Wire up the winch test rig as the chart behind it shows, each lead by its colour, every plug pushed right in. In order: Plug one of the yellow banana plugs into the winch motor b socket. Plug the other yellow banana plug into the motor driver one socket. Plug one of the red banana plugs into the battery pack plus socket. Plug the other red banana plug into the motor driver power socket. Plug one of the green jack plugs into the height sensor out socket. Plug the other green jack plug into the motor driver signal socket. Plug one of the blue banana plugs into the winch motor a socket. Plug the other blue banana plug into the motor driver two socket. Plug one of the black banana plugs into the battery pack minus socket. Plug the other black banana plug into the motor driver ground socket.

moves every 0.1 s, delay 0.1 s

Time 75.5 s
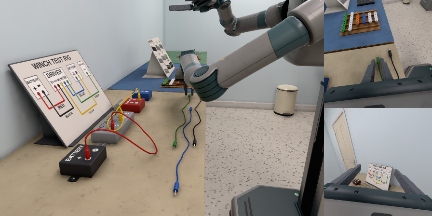C519 R519482560413507451454525585128e615509661 L539595578511579561598500482021e540550452

hold
L501501500500500500479
hold
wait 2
L501498499
L501496499
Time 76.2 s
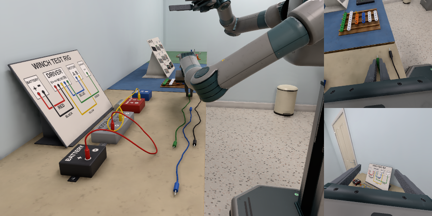C519 R519482559413507451454525585128e615509661 L539597579511579561598500482011e541551454

L501491499
L500479499
L500466499501500501500
L498453499501499503500e486478501
L495446499501499506500
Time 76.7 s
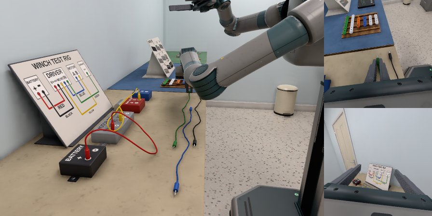C519 R519482559413507451454525585128e615509661 L539588579510578561598501482011e539547454

L488444499502500514500e487478502
L481449498503503523500e495491504
L471461497501506535500e506509507
L462474496498508545500e515524512
L455485494491510552500e520529518
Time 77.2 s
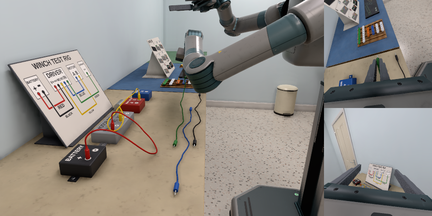C519 R519482559413507451454525585128e615509661 L530570579487577563591534477011e538545456

L452491493484511556500e511514518
L451494491476511556500e497490520
L452495490469511553500e486470522
L453496489461511548500e481455530
L453496488455510542500e481447538
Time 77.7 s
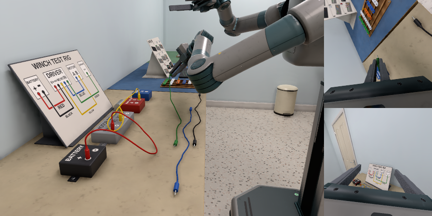C519 R519482559413507451454525585128e615509661 L511568576442567546542573446011e537541464

L454496487449510535500e485442546
L454495486446509529500e490442550
L454495486447508520500e496447549
L455497486451506513500e501456545
L459502488460505505500e504468535
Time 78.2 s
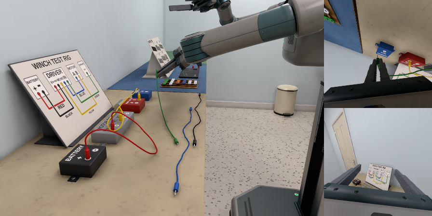C519 R519482560413507451454525585128e615509661 L492568572420559509510528404011e533520482

L466509490471504499500
L476518493482503496500
L486524496491502495500
L494526498496501496500
L499524498498500497500
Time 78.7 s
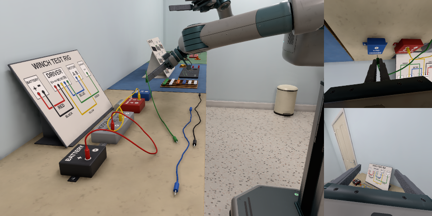C519 R519482559413507451454525585128e615509661 L482575569422562496506501400011e535517488

L501518499
L501510499500500499500
L500505499
hold
hold
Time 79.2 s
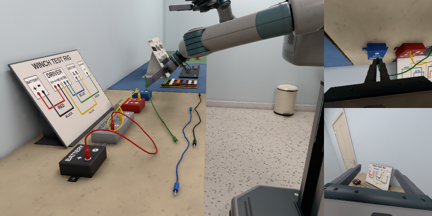C519 R519482560413507451454525585128e615509661 L482580569423564495506500400011e536520489

hold
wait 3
L501501499500500501500
L501504499
L501509499e503504503
L501512499e503504502
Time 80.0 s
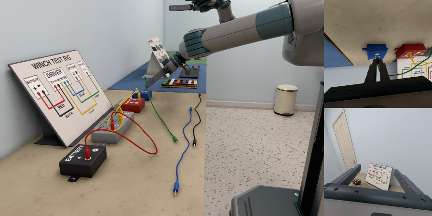C519 R519482559413507451454525585128e615509661 L482581569423563495506500400011e536521489

L501514498
L501516498
L501517498
L501517498
L500515499
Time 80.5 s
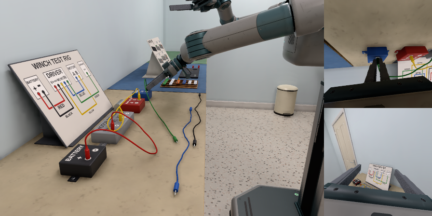C519 R519482559413507451454525585128e615509661 L482585569421561495506500400011e538523490

hold
hold
hold
L501510498
L501507498
L501503498
